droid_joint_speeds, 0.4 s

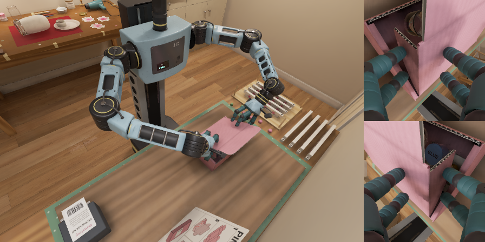R joints 84 42 -89 78 -57 69 -82, 537 -101 131, -9 64 -77, 31 -71 -63, 44, tips 19 -31 131, 19 30 131, -19 30 131, -19 -30 131. L joints 94 41 -104 77 -46 64 -88, 537 102 131, -9 -63 -77, -32 -71 62, 43, tips 19 30 131, 19 -30 132, -19 -30 131, -19 30 131. Torso joints 620. Base. Camera 741 -487 782, -45 45 -77, 65 76 6

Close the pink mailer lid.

[0.14, 0.22, 0.03, 0.32, -0.13, -0.07, 0.18, 0.63, 0.000, 0.000, 0.000, 0.000, 0.003, 0.000, 0.000, -0.013, 0.000, 0.000, 0.013, 0.000, -0.06, -0.01, 0.02, -0.20, 0.06, 0.19, -0.09, 0.63, 0.000, 0.000, 0.000, 0.000, -0.004, -0.001, 0.000, 0.000, 0.000, 0.000, 0.000, 0.000, 0.000, 0.000, 0.000, 0.000]
